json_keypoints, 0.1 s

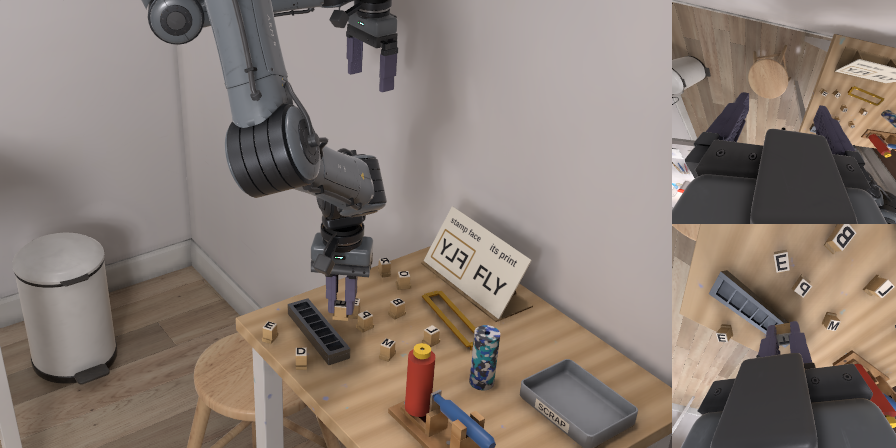R 225 -267 878, 0 0 -100, 74 -67 0, 19. L 494 40 1121, 0 0 -100, 0 -100 0, 94. Base. Camera -494 -1311 1789, 48 71 -51, 83 -55 1
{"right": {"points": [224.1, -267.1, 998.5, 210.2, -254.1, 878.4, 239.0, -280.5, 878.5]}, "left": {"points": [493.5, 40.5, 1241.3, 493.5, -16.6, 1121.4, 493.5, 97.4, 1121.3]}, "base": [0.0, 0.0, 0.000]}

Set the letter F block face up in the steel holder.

{"right": {"points": [204.3, -284.3, 998.5, 189.3, -278.8, 878.4, 220.5, -289.8, 878.5]}, "base": [-0.2, -0.1, 0.000]}
